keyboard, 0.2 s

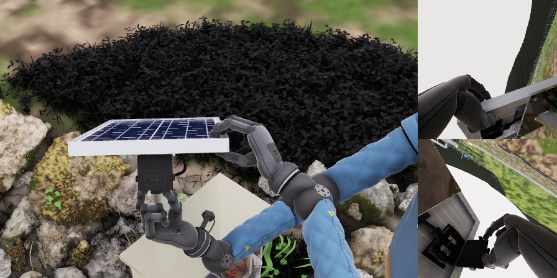R -113 831 768, -7 -99 9, -99 6 -16, 12, tips 8 29 123, 26 71 124, 6 43 72, -13 40 65. L 18 764 847, -88 28 38, 1 82 -58, 23, tips 17 -27 124, 25 -66 126, 6 -66 125, -14 -66 121. Camera 2398, -1 67 75, 100 1 0

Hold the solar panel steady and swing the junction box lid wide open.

R> d6 f10 z31 thumb 4 -7 -1 index 0 3 0 middle 0 1 2 ring 0 0 1 L> d2 r1 z6 thumb 0 4 0 index 0 -5 0 middle 0 -4 0 ring 0 -3 0
